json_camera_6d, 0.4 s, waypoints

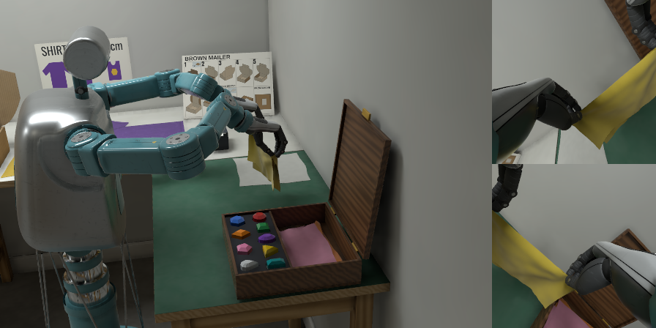R 81 -31 1703, 27 85 45, 92 -37 14, 0, tips 16 42 122, 21 56 125, 4 55 124. L 25 -105 1873, 28 85 45, -92 38 -14, 0, tips 16 -44 122, 20 -57 124, 4 -55 123. Base. Camera 899, -5 -91 -41
{"right": {"position": [0.081, -0.031, 1.703], "rotation": [-0.292, -0.377, 0.879, 0.916, -0.375, 0.144], "gripper": 0.000, "thumb": [0.016, 0.042, 0.122], "index": [0.021, 0.056, 0.125], "middle": [0.004, 0.055, 0.124]}, "left": {"position": [0.025, -0.105, 1.873], "rotation": [0.290, 0.378, -0.879, -0.916, 0.377, -0.140], "gripper": 0.000, "thumb": [0.016, -0.044, 0.122], "index": [0.020, -0.057, 0.124], "middle": [0.004, -0.055, 0.123]}, "base": [0.000, 0.000, 0.000]}

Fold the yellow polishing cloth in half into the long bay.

{"right": {"position": [0.081, -0.031, 1.702], "rotation": [-0.293, -0.379, 0.878, 0.916, -0.375, 0.144], "gripper": 0.000, "thumb": [0.017, 0.054, 0.117], "index": [0.020, 0.046, 0.121], "middle": [0.005, 0.051, 0.122]}, "left": {"position": [0.025, -0.105, 1.872], "rotation": [0.291, 0.380, -0.878, -0.916, 0.377, -0.140], "gripper": 0.000, "thumb": [0.017, -0.055, 0.117], "index": [0.020, -0.048, 0.121], "middle": [0.004, -0.053, 0.122]}, "base": [0.011, -0.111, -0.067]}
